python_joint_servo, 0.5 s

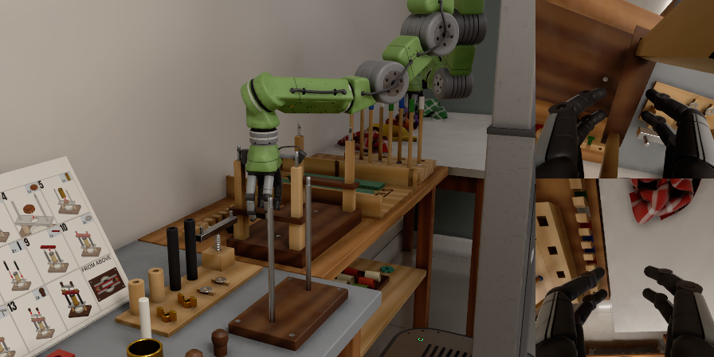R joints 50 2 2 112 115 154 155, 304 -462 909, 0 -1 -100, -1 -100 1, 55, tips 19 -35 147, 18 35 147, -18 35 147, -18 -35 147. L joints 58 -5 46 54 141 117 9, 311 566 868, 0 0 -100, -29 96 0, 54, tips 18 37 146, 18 -34 147, -18 -36 146, -18 34 147. Torso joints 808. Base. Camera -353 1713 1301, 48 -84 -26, -87 -49 -2
right.servo_j([0.870, 0.039, 0.028, 1.950, 2.001, 2.691, 2.710])
right.gripper.move(0.055)
right.move_thumb(0.019, -0.035, 0.147)
right.move_index(0.018, 0.035, 0.147)
right.move_middle(-0.018, 0.035, 0.147)
right.move_ring(-0.018, -0.035, 0.147)
left.servo_j([1.012, -0.081, 0.810, 0.940, 2.453, 2.047, 0.163])
left.gripper.move(0.054)
left.move_thumb(0.018, 0.037, 0.146)
left.move_index(0.018, -0.034, 0.147)
left.move_middle(-0.018, -0.036, 0.146)
left.move_ring(-0.018, 0.034, 0.147)
torso.move(0.808)
base.move(0.000, 0.000, 0.000)

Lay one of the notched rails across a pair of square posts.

right.move_ring(-0.018, -0.036, 0.147)
left.servo_j([1.013, -0.120, 0.930, 0.959, 2.363, 2.201, 0.072])
left.move_thumb(0.018, 0.036, 0.146)
left.move_index(0.018, -0.035, 0.147)
left.move_middle(-0.018, -0.035, 0.146)
left.move_ring(-0.018, 0.035, 0.147)
